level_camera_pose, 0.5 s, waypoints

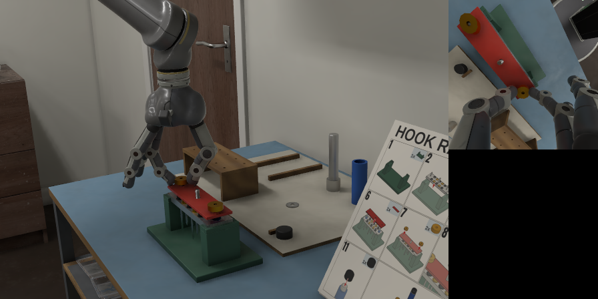R -105 415 1150, 0 100 0, -98 0 18, 21, tips 0 -24 176, 30 95 176, 0 20 178, -30 97 176. Base. Camera 540, -2 31 95, 100 5 0
R474604537500600500402500518021t500500500i500500500m500500500r500500500 B500500500

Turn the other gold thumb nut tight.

R474603537500600500402500519024t500497500m500502500
